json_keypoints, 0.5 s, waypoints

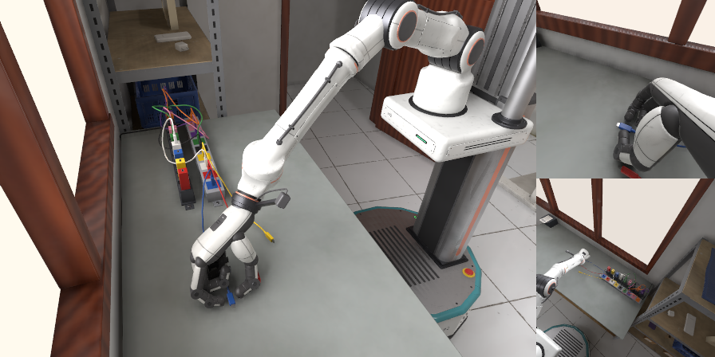R 819 380 -1, -5 46 -88, 99 11 0, 9, tips 24 45 154, 25 88 157, 9 62 105, -14 57 94, -30 55 84. Base. Camera 882 820 651, -25 -76 -61, -95 31 0
{"arm": {"points": [824.3, 323.9, 105.6, 804.3, 378.1, -0.6, 833.1, 381.2, -0.5], "thumb": [24.2, 44.7, 154.3], "index": [25.2, 88.3, 156.8], "middle": [9.0, 61.6, 105.3], "ring": [-14.1, 57.0, 93.9], "little": [-30.2, 55.4, 84.4]}, "base": [0.0, 0.0, 0.000]}

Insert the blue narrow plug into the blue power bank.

{"arm": {"points": [823.8, 323.8, 103.9, 804.2, 378.0, -2.3, 832.4, 381.1, -2.2], "thumb": [24.9, 44.6, 154.4], "index": [25.2, 88.1, 156.7], "middle": [8.9, 61.7, 104.9], "ring": [-14.1, 57.1, 93.9], "little": [-29.8, 55.4, 84.4]}}
